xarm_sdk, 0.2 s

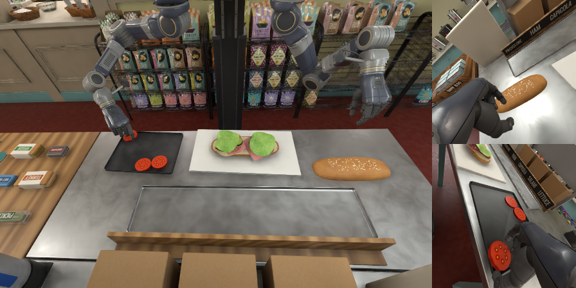R 345 -434 22, 0 0 -100, 75 66 0, 43, tips 13 7 119, 15 87 120, 6 43 74, -10 40 66, -22 39 59. L 403 425 155, 0 -1 -100, -100 -9 0, 18, tips 15 -24 124, 15 -69 125, 6 -43 74, -10 -40 66, -21 -39 60. Base. Camera 941 5 617, -67 -7 -74, -5 100 -5
right.set_servo_cartesian([344.8, -433.6, 22.4, 179.9, 0.0, 131.6])
right.set_gripper_position(381)
right.move_thumb(13.5, 7.1, 118.9)
right.move_index(15.2, 86.8, 119.8)
right.move_middle(5.9, 43.5, 73.9)
right.move_ring(-9.5, 39.9, 66.1)
right.move_little(-21.6, 38.6, 59.4)
left.set_servo_cartesian([403.0, 425.1, 155.5, 179.9, -0.3, -85.0])
left.set_gripper_position(155)
left.move_thumb(14.8, -23.8, 124.0)
left.move_index(15.2, -69.4, 125.1)
left.move_middle(6.2, -43.3, 74.0)
left.move_ring(-9.8, -40.5, 65.7)
left.move_little(-21.4, -38.8, 59.5)
base.move(0.0, 0.0, 0.0)

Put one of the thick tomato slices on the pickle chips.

right.set_servo_cartesian([344.4, -433.7, 36.6, 179.7, 0.0, 131.6])
right.set_gripper_position(395)
right.move_thumb(14.5, 6.1, 118.9)
right.move_index(14.6, 87.0, 120.2)
right.move_middle(6.0, 43.5, 74.1)
right.move_ring(-9.5, 39.9, 66.3)
right.move_little(-21.5, 38.6, 59.5)
left.set_servo_cartesian([402.7, 424.6, 156.2, 179.9, -0.3, -85.0])
left.set_gripper_position(150)
left.move_thumb(14.8, -23.9, 124.0)
left.move_index(14.7, -69.7, 125.0)
left.move_middle(6.1, -43.5, 74.3)
left.move_ring(-9.8, -40.4, 65.4)
left.move_little(-20.9, -38.9, 59.7)
base.move(0.0, -0.1, 0.0)
